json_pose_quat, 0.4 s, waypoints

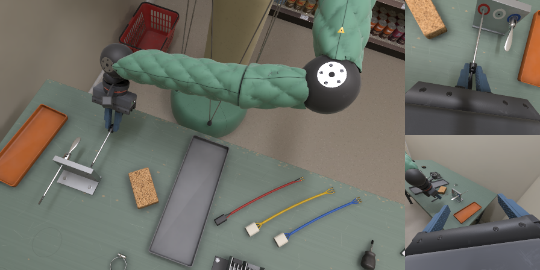R 698 -455 361, 69 68 -23, 71 -58 40, 110. L 761 -59 82, 49 8 -87, 17 -99 0, 16. Camera 993 280 847, -41 -11 -91, -48 87 11
{"right": {"position": [0.698, -0.455, 0.361], "rotation": [0.110, -0.647, -0.444, -0.610], "gripper": 0.110}, "left": {"position": [0.761, -0.059, 0.082], "rotation": [0.021, -0.963, -0.082, -0.257], "gripper": 0.016}}

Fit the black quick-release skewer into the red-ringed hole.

{"right": {"rotation": [0.110, -0.646, -0.445, -0.610]}, "left": {"position": [0.836, -0.046, 0.082], "gripper": 0.000}}
